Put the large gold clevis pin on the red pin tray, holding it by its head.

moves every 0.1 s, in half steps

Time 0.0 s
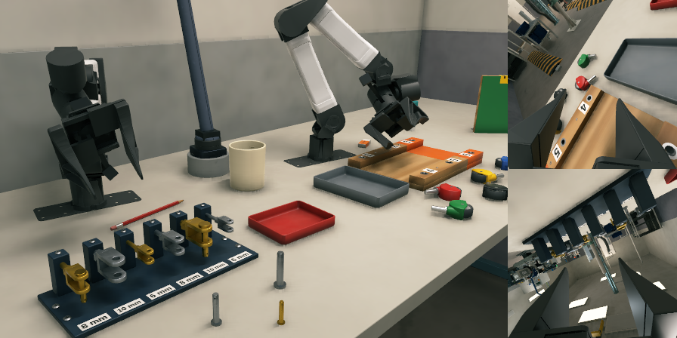C519 R450569422554538425584472547075 L585572504514547413423561521075

hold
R499496497499500502500
R500492496496498502500
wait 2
R510474492496494500500
R517460487496490495494
R526454481499484497500
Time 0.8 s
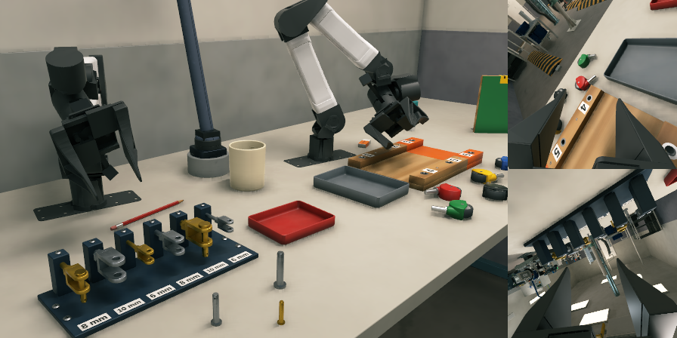C519 R450569422555541427584471546069 L585572504514547413423561521075

R535450477502478501493
R540460478509472508500
R542476482517466518494
R548482483515456526500
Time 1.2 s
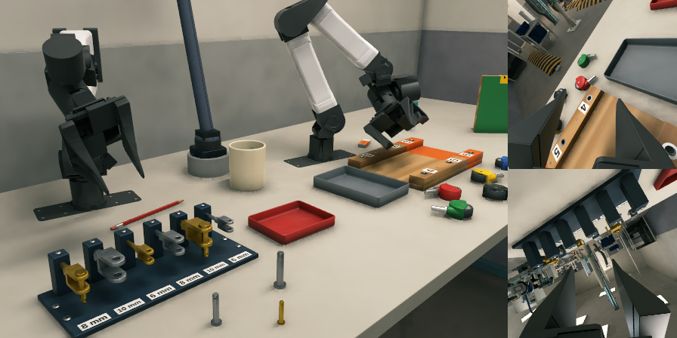C519 R455566418559550437580470551057 L585572504514547413423561521075

R553484483511448531493
R555486487507442535500
R559490489504436538494
R558492494500432538500
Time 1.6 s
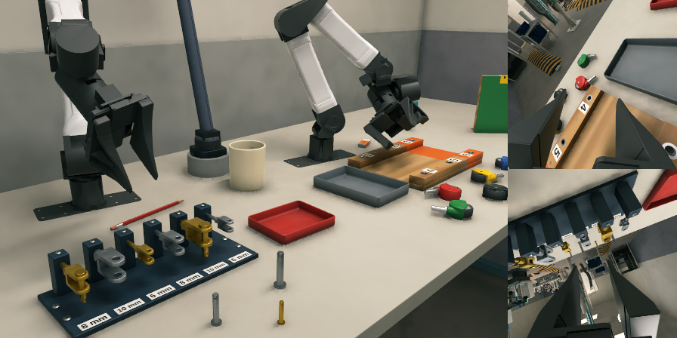C519 R462565415563561452572477566044 L585572504514547413423561521075

R559494497498428537493
R557498500497426536500
R557504503498424534493
R557510503497422531500
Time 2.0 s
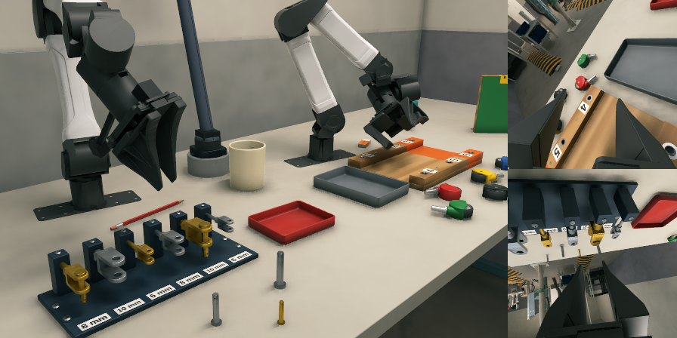C519 R473564411564572474548490587030 L585572504514547413423561521075

R556514502496422528500
R551516501494422525500
R546518503492422521500
R540518504491426518500
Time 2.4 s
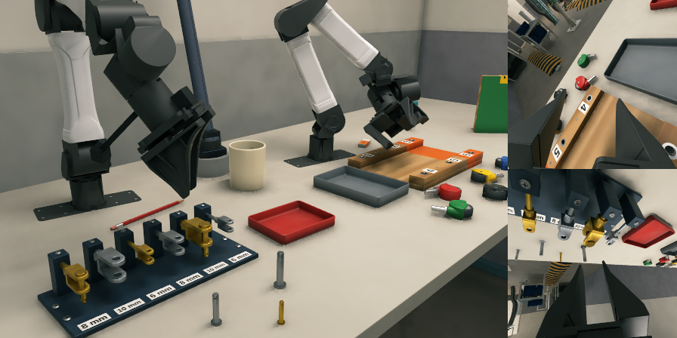C519 R481567409560580492518497598030 L585572504514547413423561521075

R536520506492430514500
R531520507494438510500
R525518509493446507500
R520514510497456505500
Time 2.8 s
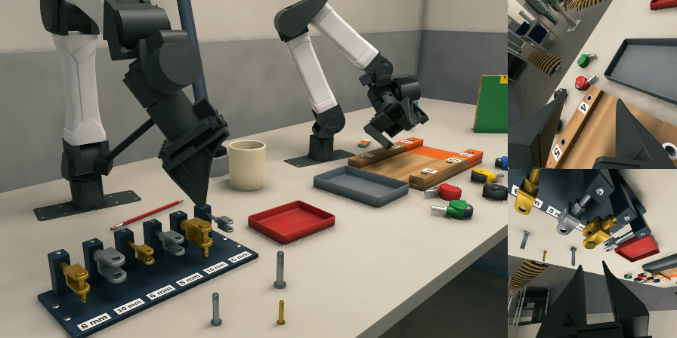C519 R484570409556583502495501600030 L585572504514547413423561521075

R518508509498466503500
hold
hold
R511498509
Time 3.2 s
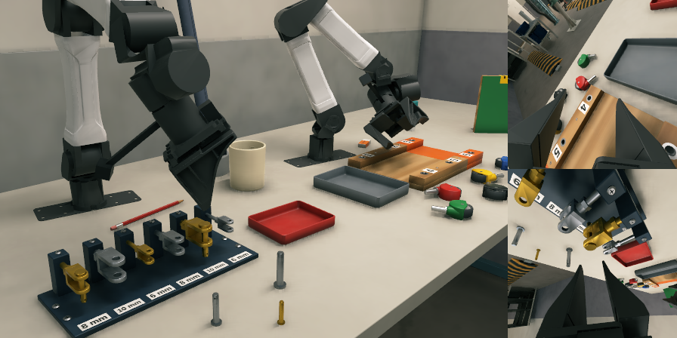C519 R485571409554584506483503599030 L585572504514547413423561521075

hold
R510500506
R505510496503502499500
R500522486502510501500
R499532483502512501500
R498540485502514501500
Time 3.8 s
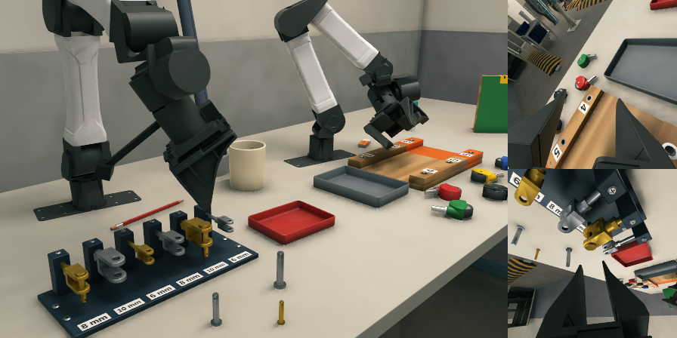C519 R485571408554584505484504599030 L585572504514547413423561521075

R497548489502512504500
R495552492504512505500
R495546490
R495542490
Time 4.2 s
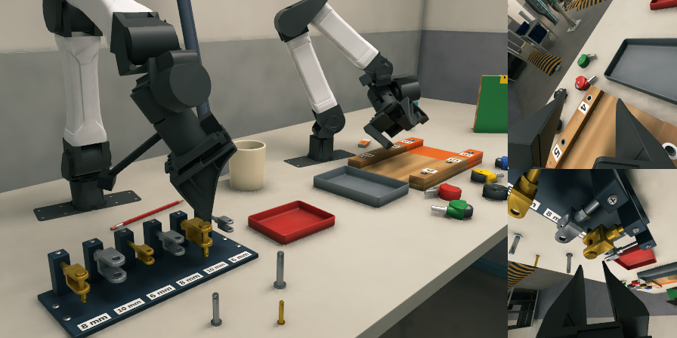C519 R485575408554584505487502599030 L585572504514547413423561521075

R492538490
R492536490501506503500
R492534490
R492530490
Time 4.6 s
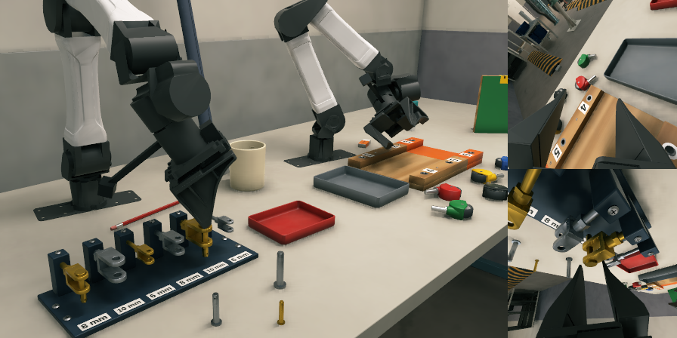C519 R485579409554584505488502599030 L585572504514547413423561521075

hold
hold
R492528490501504506470
hold
hold
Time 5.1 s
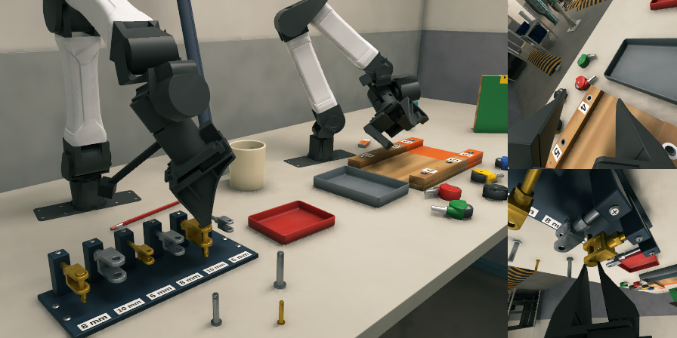C519 R485579408554584505488502599017 L585572504514547413423561521075

R491528492501504506500
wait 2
R486490500
R481456507503504507500
R478430512505506508500
R479406515505508508500
R492388514501514506500
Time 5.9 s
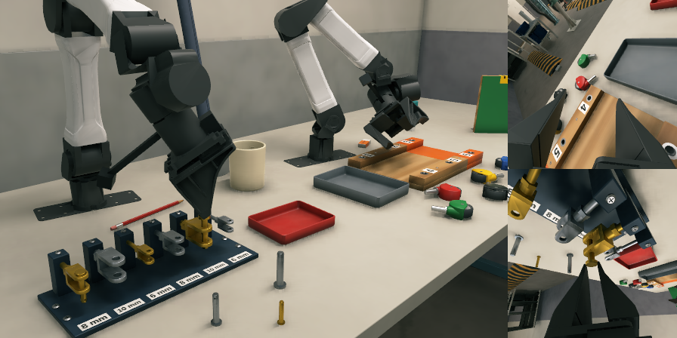C519 R485575408554584505488501599016 L585572504514547413423561521075

R511380516497518501500
R541388528492522495500
R571408542487520490500
R580446569493520493500
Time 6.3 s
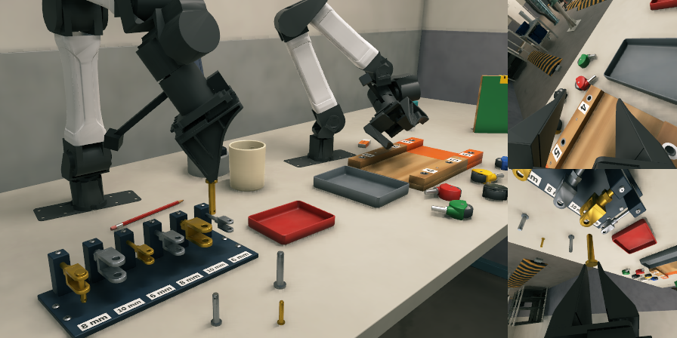C519 R490560411556583501493503600016 L585572504514547413423561521075

R581482581498520496500
R587508576500524500500
R594528573499526502500
R595536571
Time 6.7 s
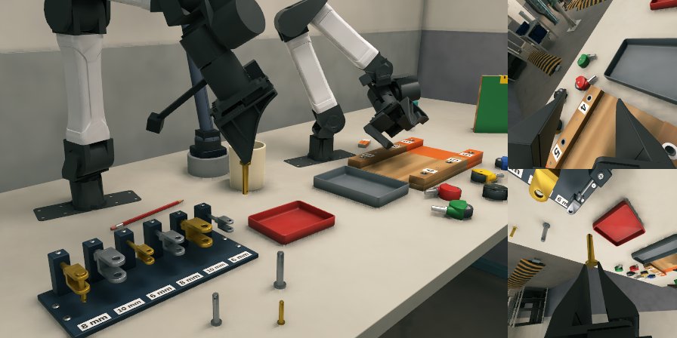C519 R501558424555583501495502600016 L585572504514547413423561521075

R596544569500524500500
R590554563
R581556560
R568562550
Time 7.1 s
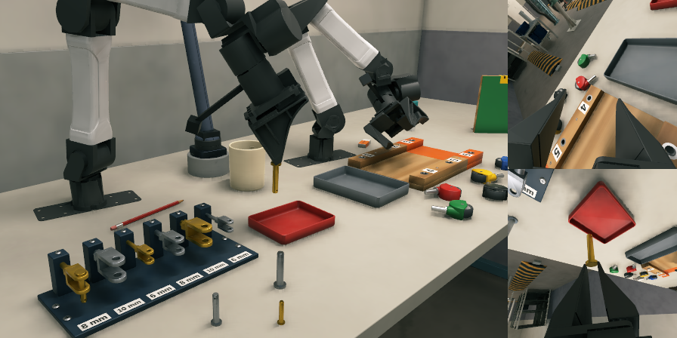C519 R515564438555584499500501600016 L585572504514547413423561521075

R557568540498516499500
R541570525
R528568515499512502500
R517556506
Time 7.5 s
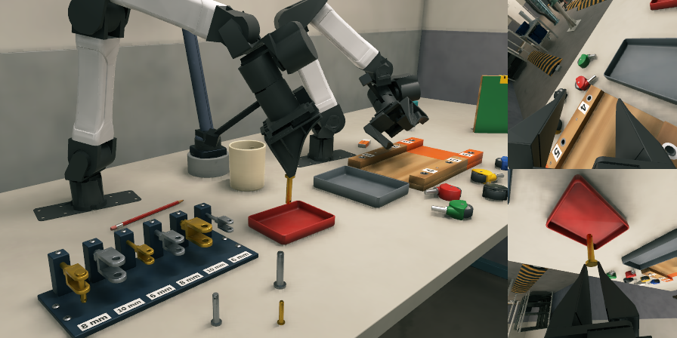C519 R520572445554584498503500600016 L585572504514547413423561521075

R512546503497508501500
hold
R509526501497506501500
hold
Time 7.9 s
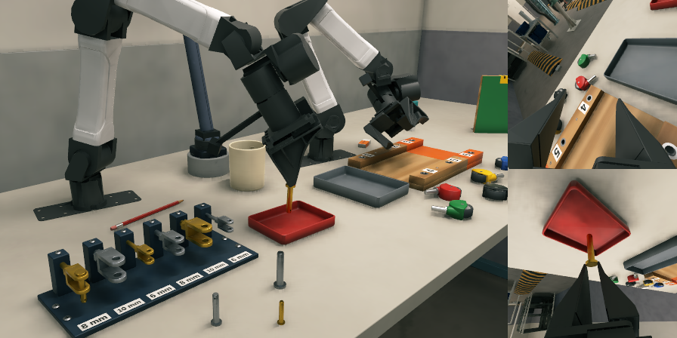C519 R521575446553585497505501600016 L585572504514547413423561521075

hold
R507526500
R507532500498502499500
R504542500
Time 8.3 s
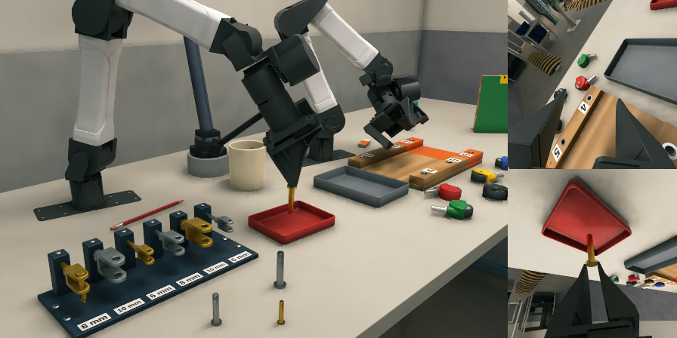C519 R522576445554584497505501600016 L585572504514547413423561521075

R500550500499502502500
R500548500
R503542499499502502500
R506534499
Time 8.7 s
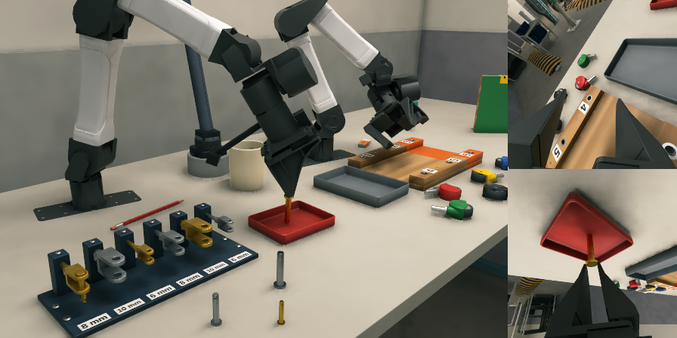C519 R520581446553585497505500600016 L585572504514547413423561521075

R507530497
R507526497499502502500
hold
R501526498
hold
R501526498501502503521
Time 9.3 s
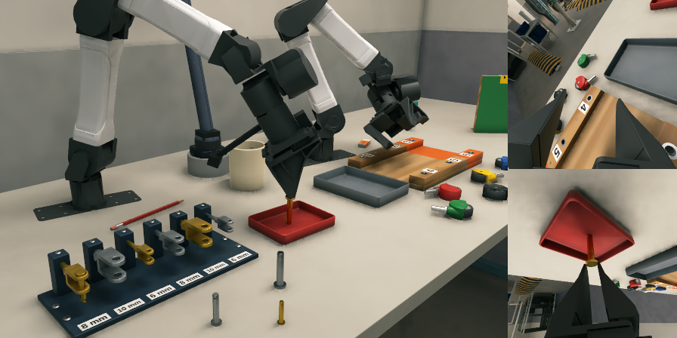C519 R521581446553584497505501600016 L585572504514547413423561521075

hold
hold
hold
R497516501501502503506
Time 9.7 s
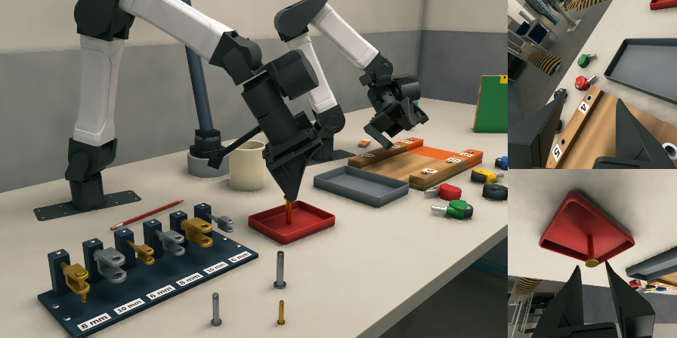C519 R521582446553584497505501600037 L585572504514547413423561521075

R486488503501498503500
R471454505502496504513
R460426508502494504500
R450398509502494501513
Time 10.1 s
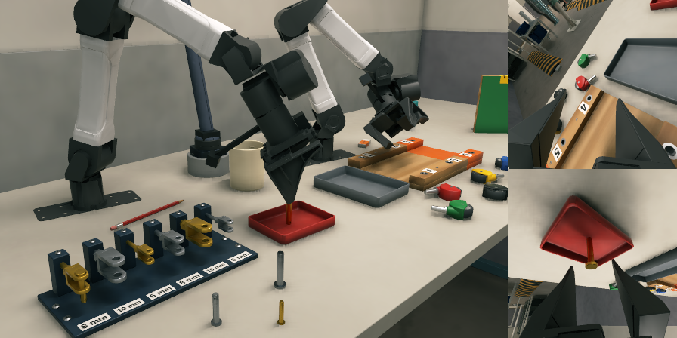C519 R519581446551586498505500600056 L585572504514547413423561521075

R454376506499494494500
R454374502499496490506
R454398502500496493500
R456424503500496496500
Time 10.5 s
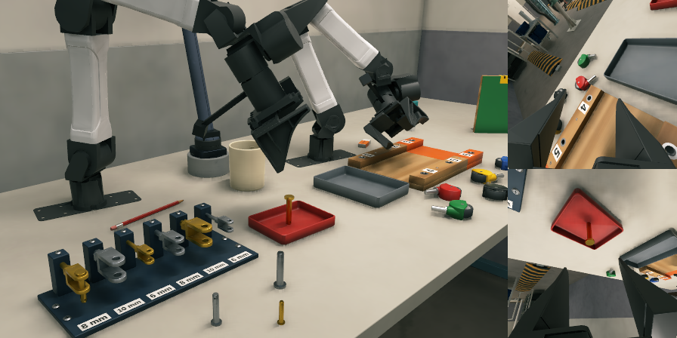C519 R514565446555583496505501600075 L585572504514547413423561521075

R464452506
hold
hold
R491478504
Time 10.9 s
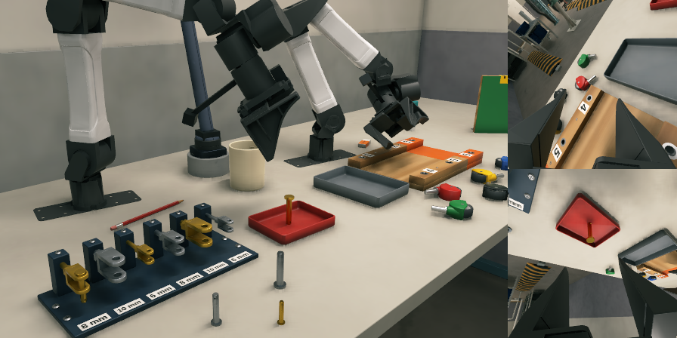C519 R510562446554584497504501600075 L585572504514547413423561521075

hold
hold
hold
hold
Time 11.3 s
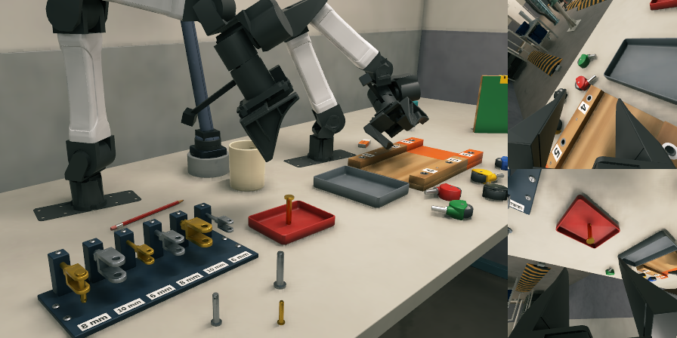C519 R510562446554584497504501600075 L585572504514547413423561521075

hold
hold
hold
hold
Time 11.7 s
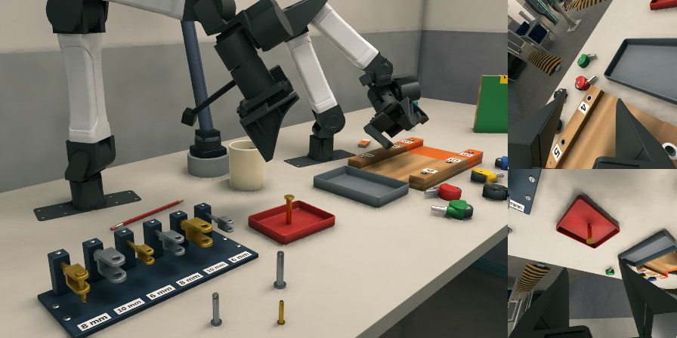C519 R510562446554584497504501600075 L585572504514547413423561521075

done
